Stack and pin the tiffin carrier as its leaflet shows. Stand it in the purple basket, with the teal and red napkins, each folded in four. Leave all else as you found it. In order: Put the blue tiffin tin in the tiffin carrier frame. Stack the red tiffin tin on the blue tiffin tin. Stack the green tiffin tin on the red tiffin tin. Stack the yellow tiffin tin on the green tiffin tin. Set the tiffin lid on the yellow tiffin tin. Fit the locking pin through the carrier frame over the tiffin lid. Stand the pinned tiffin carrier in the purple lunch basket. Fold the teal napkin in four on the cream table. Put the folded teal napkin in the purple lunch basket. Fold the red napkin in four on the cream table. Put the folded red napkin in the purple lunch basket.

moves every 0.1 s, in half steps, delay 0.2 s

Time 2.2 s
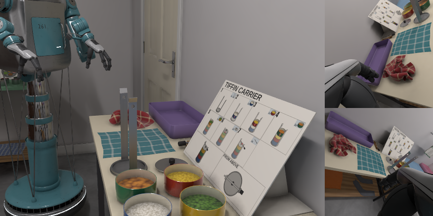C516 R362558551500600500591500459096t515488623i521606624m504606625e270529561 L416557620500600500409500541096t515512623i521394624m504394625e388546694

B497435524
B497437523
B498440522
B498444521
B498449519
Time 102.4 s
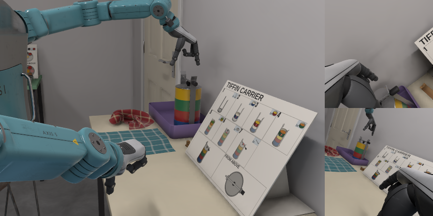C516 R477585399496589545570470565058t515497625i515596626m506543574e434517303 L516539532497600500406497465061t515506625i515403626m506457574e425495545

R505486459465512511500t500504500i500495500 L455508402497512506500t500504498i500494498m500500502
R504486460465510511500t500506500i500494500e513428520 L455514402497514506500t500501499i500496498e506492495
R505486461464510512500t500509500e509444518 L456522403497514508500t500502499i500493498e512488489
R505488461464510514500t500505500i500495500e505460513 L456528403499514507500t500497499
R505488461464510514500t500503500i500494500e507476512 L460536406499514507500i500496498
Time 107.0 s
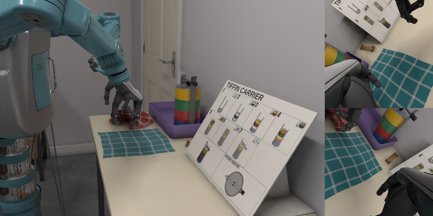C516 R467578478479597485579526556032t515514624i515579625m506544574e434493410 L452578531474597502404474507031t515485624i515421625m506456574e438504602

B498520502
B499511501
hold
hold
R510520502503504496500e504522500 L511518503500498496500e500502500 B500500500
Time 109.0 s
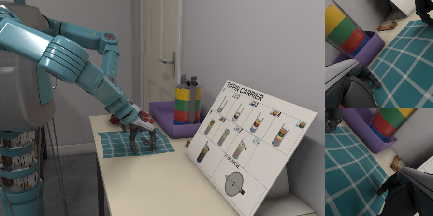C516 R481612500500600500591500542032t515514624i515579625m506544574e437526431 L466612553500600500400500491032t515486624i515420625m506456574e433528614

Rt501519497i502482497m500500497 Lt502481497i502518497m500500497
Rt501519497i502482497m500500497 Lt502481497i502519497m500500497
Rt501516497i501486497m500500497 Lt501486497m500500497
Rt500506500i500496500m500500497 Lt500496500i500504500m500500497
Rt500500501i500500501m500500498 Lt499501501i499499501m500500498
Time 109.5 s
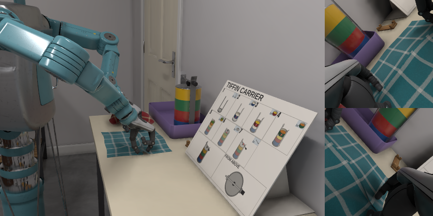C516 R481613500499600500591501542006t516532621i517562622m506544571e437526431 L466613553500600500400500491005t516468622i517439623m506456571e433528613

Rt500493502i499506502m500500501 Lt499507502i499493502m500500501
Rt499487503i498511503m500500502 Lt499512502i498489502m500500502
Rt499486503i498513503m500500502 Lt499512502i498488502m500499503
Rt499487502i498513502m500500502 L501504502t499511502i498489502m500500502
Rt500489502i499511502m500500502 Lt500508502i499491502m500500502
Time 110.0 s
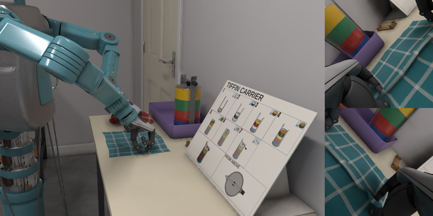C516 R481613500499600500591501542005t516532622i516562623m506544570e437526431 L466613553500600500400500491008t516470623i516437624m506456570e433528613

Rt500491501i499510501m500500502 Lt500507501i499492501m500500502
Ri499509501m500500502 Li500493501m500500502
Rt500504500i500500501 Lt500499500i500500501
Rt501513498i501491499m500500499 Lt501492499i501505499
Rt502520496i502484497m500500497 Lt501484497i501513497m500500497
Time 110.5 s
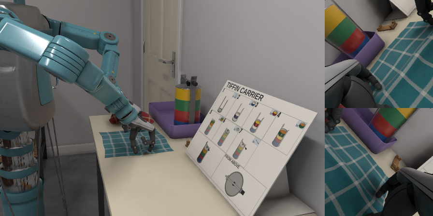C516 R481612500500600500591500542024t515519625i515573625m506543573e437526431 L466612553500600500400500491024t515480625i515427625m506456574e433528613

Rt502521495i503480495 Lt502478495i503519495
Rm500500497 Li502516496m500500497
Rt500508498i501492498m500500497 Lt501488496i501510497m500500497
Rt500502500i500498500m500500497 Lt500495499i500504500m500500497
Rt500503500i500497500m500500497 Lm500500497
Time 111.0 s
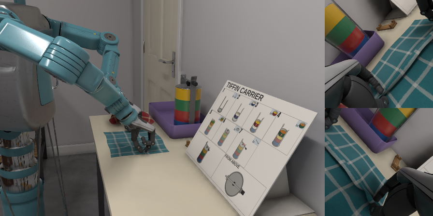C516 R481613500500600500591500542000t517539621i517556622m506543570e437526431 L466613553499600500400499491000t516461621i517444622m506456571e433528613

Rt500502500i500498500m500500497 Lt500495499i500505499m500500497
Rt500504500i500497500m500500497 Lt501492498i501507498m500500497
Rt500507498i500493498m500500497 Lt501493498i501506498m500500497
Rt501509497i501491497m500501498 Lt501491498i501508498m500500497
Rt501512496i502489496 Lt501489497i502510497m500499498
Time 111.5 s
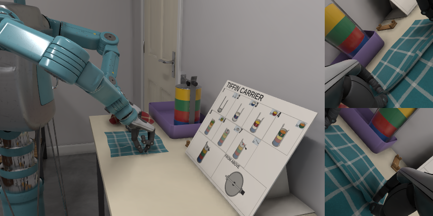C516 R481613500500600500591501542000t516540622i517556623m506544566e437526431 L466613553499600500400499491000t516460621i517445622m507456566e433528613

Rm500501499 Lt501488496i502511496m500499498
Ri502489496 Lt501487495i502512495
Rt500513495i501488495
hold
hold
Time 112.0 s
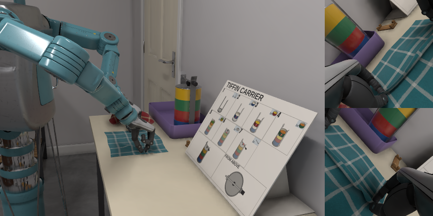C516 R481613500500600500591500542000t517541622i517555623m507545563e437526431 L466613553499600500400499491000t516459622i517445623m507455563e433528613

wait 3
R499488498 L501484502
R499466498 L501462502
R502442499e501460488 L500442500
R500432500t501513495e500452487 L499432498
R502428499e498452488 L502428499
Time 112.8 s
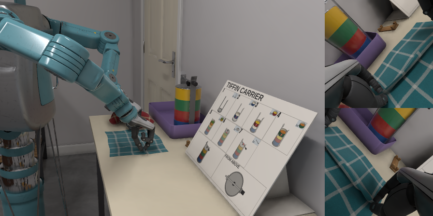C516 R481610500499600500591501542000t516541622i516555623m507545563e437524430 L466609553499600500400499491000t516459622i517445623m507455563e433526615

R506430499e496456488 L507430501
R519434501e500458496 L517434502
R532440506500498500500e505460504 L530440502
R548454506e512468514 L546454505500498500500
R560466507e517476523 L557466506e503476496
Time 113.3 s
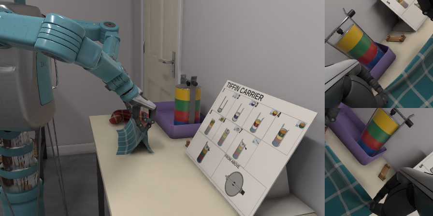C516 R482591500499600500591501542000t516541622i516555623m507545563e436512427 L468591553500600500400500491000t516459622i517445623m507455563e433514618

R567478508500498500500e518484529 L562478506500498500500e504484491
R568480509e518486531 L564480505e502488490
R553488506502498499500e515492528 L551488507e504496491
R539492505 L537492506499498498500
R522496502 L519496501
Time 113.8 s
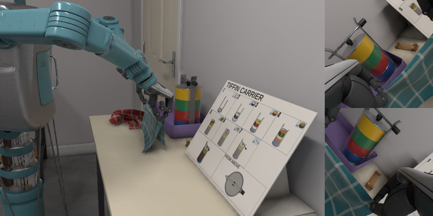C516 R498582501499600500590501544000t516541622i516555623m507545563e441506433 L483582554499600500401499490000t516459622i517445623m507455563e434508617

R507498501499500498500 L506498499
R500500500
hold
hold
hold
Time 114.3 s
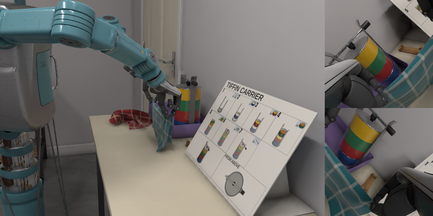C516 R503581502500600500590500544000t516541622i516555623m507545563e442505436 L488581555500600500401500489000t516459622i517445623m507455563e435508616

hold
hold
hold
hold
hold
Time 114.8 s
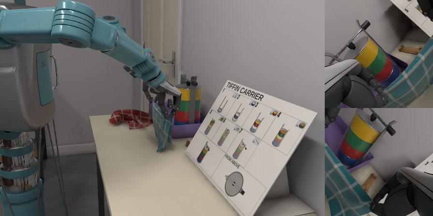C516 R503581502500600500590500544000t516541622i516555623m507545563e442505436 L488581555500600500401500489000t516459622i517445623m507455563e435508616

hold
hold
R492516497 L492516497
R481532494 L481532494
R463536490 L463536490
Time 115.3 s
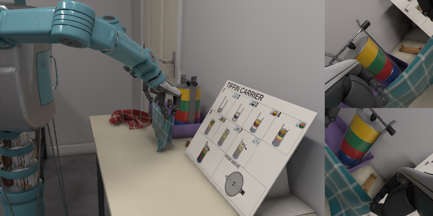C516 R503581502500600500590500544000t516541622i516555623m507545563e442505436 L488581555500600500401500489000t516459622i517445623m507455563e435508616

R449530484 L450532486
R443528482 L443530482e501514493
R443530482 L442530481e502514490
R444534484 L443532482e502520490
R446538483 L444538484e502528487
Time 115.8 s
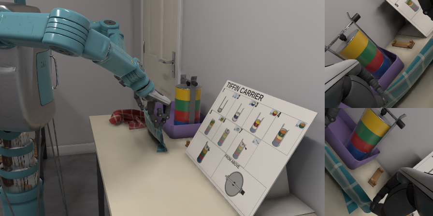C516 R493589499500600500590500544000t516541622i516555623m507545563e439510430 L477589552500600500401500489000t516459622i517445623m507455563e435513615

R449540484 L449540484e502530486
R449542484 L450542486e501532484
R449542484 L451542485
R450542486 L451542485
R451542485 L450542486e490556489
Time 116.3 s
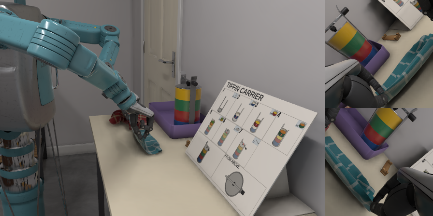C516 R479599495500600500590500544000t516541622i516555623m507545563e433517423 L463599548500600500401500489000t516459622i517445623m507455563e435520612

R451542485 L451542485e481572494
R458534488 L459536487e478566498
R470526491 L469526492e485544497
R484516495 L484514495
hold
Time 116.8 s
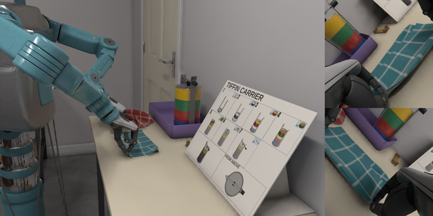C516 R466610491500600500590500544000t516541622i516555623m507545563e427525419 L450610544500600500401500489000t516459622i517445623m507455563e432535609

hold
R500498500 L500500500
hold
hold
hold
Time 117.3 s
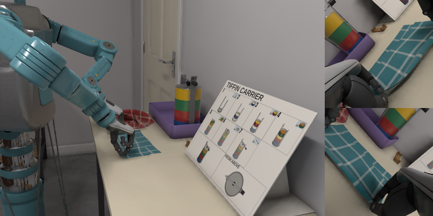C516 R464612490500600500590500544000t516541622i516555623m507545563e426526418 L448612543500600500401500489000t516459622i517445623m507455563e431538609

Rt500508497i501492497m500500501 Lt501492497i501508497m500500502
Rt500495501i500503501m500500504 Lt500504500i500496500m500501505
Rt499484502i499513502m500500507 Lt500515502i499487502m500501509
Rt499482502i499515502m500499509 Lt499518502i498484502m500501505
Li499488502
Rm500499504 Lt500506501m499500502
Rt500498500 Li500499500
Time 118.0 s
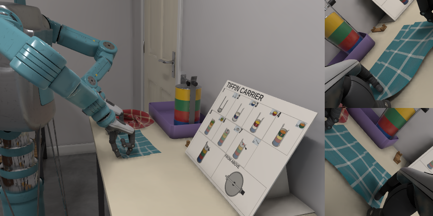C516 R464612490500600500590500544014t515527624i516568625m507544571e426526418 L448612543500600500401500489014t515473624i515432625m507456570e431538609

hold
R500484500 L498484501m500500502
R500464500 L500464500m500500502
R501446497500498500500e496464488 L502446499502504499500m500500502
R503436496499494503500t500499500i500501500 L503438496503508501500t500501500i500499500
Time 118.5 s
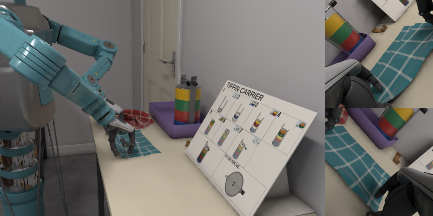C516 R464608490500600500590500544019t515523624i515570625m507543574e426524417 L448608543500600500401500489019t515477625i515429625m506457573e431536610

R506438495497488504500 L508444494505516502500t500502500
R510446493495480507500 L515456490508526503500e513454502
R512456489493476508500 L519468488510534502500t500503500i500498500e512454501
R514462488493476508500t500499500i499501500 L518476486512536501500t500501500i500499500e509460500
R514466488495476507500 L516482487512534501500t500503500i500497500e506466499
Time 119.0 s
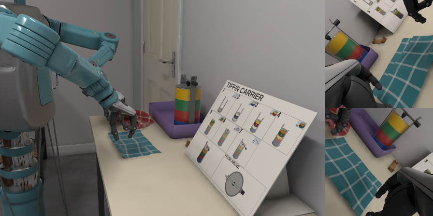C516 R465593488496600496583505556020t515522624i515571625m507543574e425512414 L451595542500600506400499507022t515479625i515428625m506457574e434525611

R513466491495474507500t500498500i500502500e497474499 L519482488510534502500t500501500i500499500e506466499
R512468489492474506500e496484497 L519480488510534502500t500504500i500497500
R512468489492476506500e501482502 L516480487510534502500t500501500i500499500
R512466489493476508500i500501500e501480502 L516480487510534502500t500504500i500496500
R512468489493474508500t501499500i500501500e505480506 L516482487510534502500t500501500i499499500
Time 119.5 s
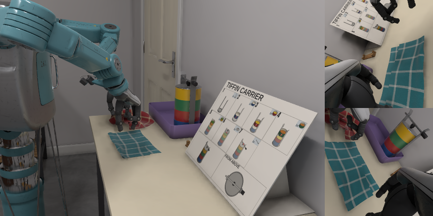C516 R468585485492599490569513571023t515521624i515573625m507543574e424506414 L455590539502599515407497535026t515481625i515425625m506457574e436517610

R511470492495476507500e506482508 L516482487507532501500t500504500i499497500
R510476493496480505500t500499500 L513486491507528501500i500498500
R506482495497488504500 L511488494504518500500
hold
hold
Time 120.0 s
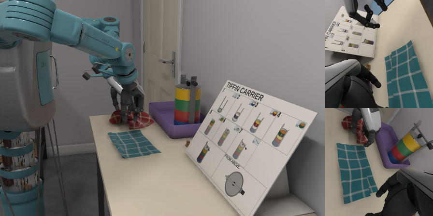C516 R471577483490598483552520583024t515520624i515574625m507543574e425501415 L459586536506597522420492560032t515485625i515421625m506457574e436510609

hold
L504514491498510501500
L509528479495522503500
L513538473491528505500
L515542472491532505500
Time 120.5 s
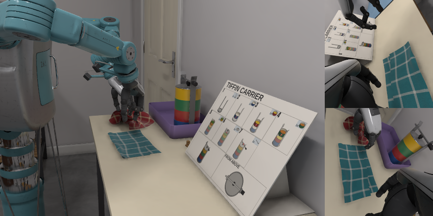C516 R471577482489598483552521583024t515520624i515574625m507543574e425501416 L460587534507598520424492565032t515486625i515421625m506457574e436510609

R500500500500498500500 L516544471491534505500
L516544469491534505500
R500500500500500500500 L516544469490532503500
L516544471490532503500e500532482
L515540476490528503500e498538483
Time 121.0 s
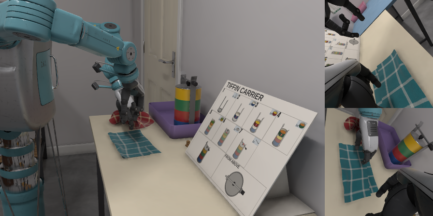C516 R471577482489598483551521584024t515520624i515574625m507543574e425501416 L464599526507599511447495585032t515486625i515421625m506457574e437516607

L511538483492520502500e495538487
L506534490496512502500e496532488
L502530495e497524490
L501528497e496518493
L500524500e496516493
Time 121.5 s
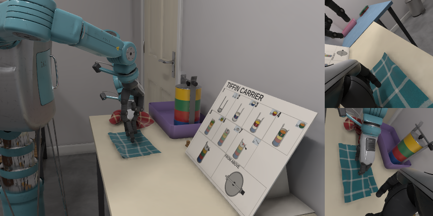C516 R471577482489598483551521583024t515520624i515574625m507543574e425501415 L467610521506600504465499594032t515486625i515421625m506457574e436526601

L500514500e496510497
Le498504501
L499506503i500499500
Lt501499500i499500500
Lt501493499i501506500m500500499
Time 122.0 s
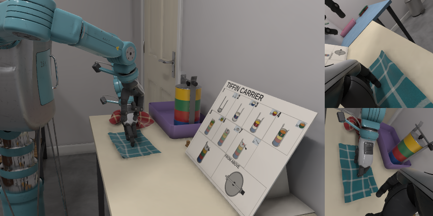C516 R471577482489598483551521583024t515520624i515574625m507543574e425501416 L467612521506600503465499593032t515486625i515421625m506457574e435528601

Lt501486498i501512499m500500497
Lt501481497i502518497
Lt501483497i502517497m500500497
Lt501491498i501510498m500500497
Lt500498500i500502500m500500497
L500502500500500500500t499502501i499498501
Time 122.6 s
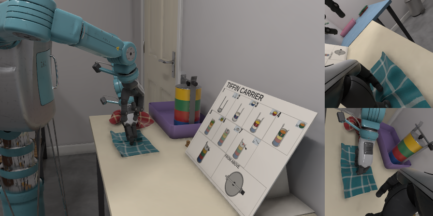C516 R471577482489598483551521583024t515520624i515574625m507543574e425501416 L467613521506600503464499593004t516467622i517439623m506457570e435528601

Lt499507502i499494502m500500502
Lt499511502i498489502m500501504
Lt499511502i498488502
Lt500510502i499488502m500500502
Lt500508501i499490502m500499502
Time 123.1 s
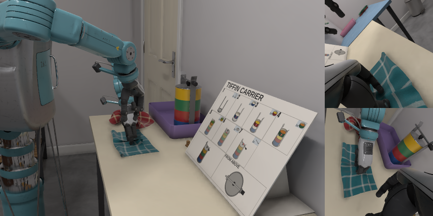C516 R471577482489598483551521583024t515520624i515574625m507543574e425501416 L467613521506600503464499593008t515470623i516437623m506457570e435528601

Lt500508501i499491502
Li499492501m500499502
Lt500495500i500500501
Lt501486498i501509498m500500499
Lt502479496i502516496m500500497
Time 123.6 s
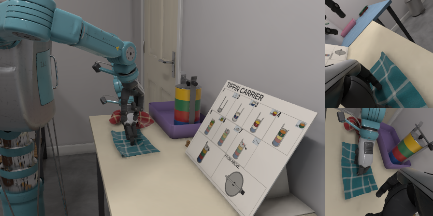C516 R471577482489598483551521583024t515520624i515574625m507543574e425501416 L467612521506600503464500593025t515482625i515428625m506457574e435528601

Lt501480495i502518495
Lt501490498i501509498m500500497
Lt500499500i500500501m500500497
Lt499504502i499496502m500500497
Lt499505502i499496502
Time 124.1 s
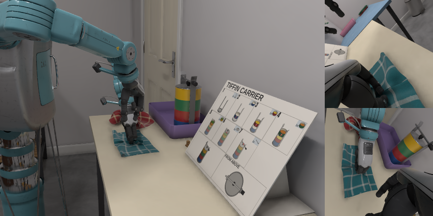C516 R471577482489598483551521583024t515520624i515574625m507543574e425501416 L467613521506600503464499593000t516460621i517444621m506456571e435529601

Lt500507502i499493502m500500502
Lt500510502i499491502m500499503
Lt500510502i499491502m500499504
Lt500509501i499492502m500500502
Lt500507501i499493502m500500502
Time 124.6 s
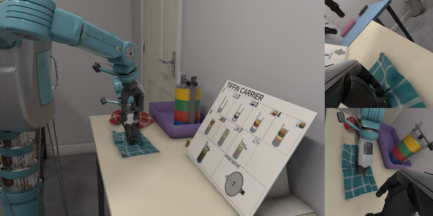C516 R471577482489598483551521583024t515520624i515574625m507543574e425501416 L467613521506600503464499593006t515468623i516438624m506456571e435528601

Lt500499500i499496501m500501502
Lt500490499i500503500m500501501
Lt501483496i501510497m500500497
Lt502480494i502515495m500500497
Lt501485495i502514495m500500497
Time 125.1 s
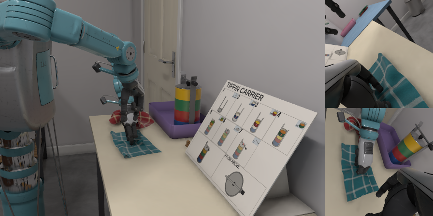C516 R471577482489598483551521583024t515520624i515574625m507543574e425501416 L467612521506600503465499593009t515470624i516436625m506456574e435528601

Lt501491497m500500497
Lt501491497m500500497
Lt501490497m500500497
Li502510497m500500497
Lt501489496m500500497
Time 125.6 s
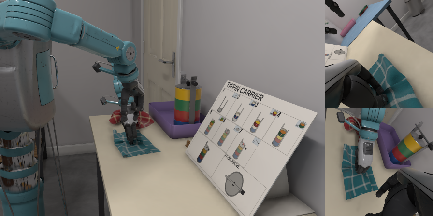C516 R471577482489598483551521583024t515520624i515574625m507543574e425501416 L467613521506600503464499593000t516459621i516444623m507456569e435529601

Li502511496m500500497
Li502512496m500500497
Lt501488496m500499498
hold
Li501512495
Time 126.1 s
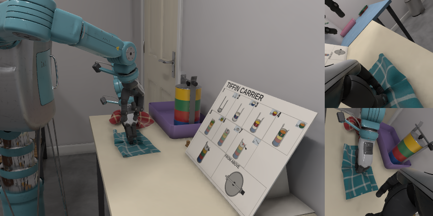C516 R471577482489598483551521583024t515520624i515574625m507543574e425501416 L467613521506600503464499593000t516458622i517444623m507456564e435528601

Lt501487495i501513495
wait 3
L509498504
L517492507e500498504
L525492509e498504505
L526492511e497502504
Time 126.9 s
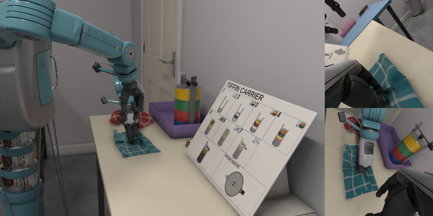C516 R471577482489598483551521583024t515520624i515574625m507543574e425501416 L468612521506600503465499593000t516459622i516444624m507455563e435528601

L520480508
L512466505
L505456502
L504452500
L502456499
